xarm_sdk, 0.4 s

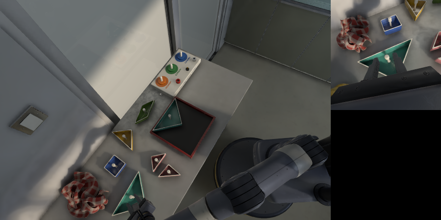R 767 137 93, 55 -52 -65, -67 -74 2, 38. Base. Camera 515 139 1006, 8 -43 -90, -99 5 -11
arm.set_servo_cartesian([767.0, 137.0, 92.7, 178.2, -49.4, -41.1])
arm.set_gripper_position(293)
base.move(0.0, 0.0, 0.0)

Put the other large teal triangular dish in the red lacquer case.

arm.set_servo_cartesian([766.8, 134.8, 92.7, 178.3, -49.5, -41.1])
base.move(-0.1, -0.2, 0.0)
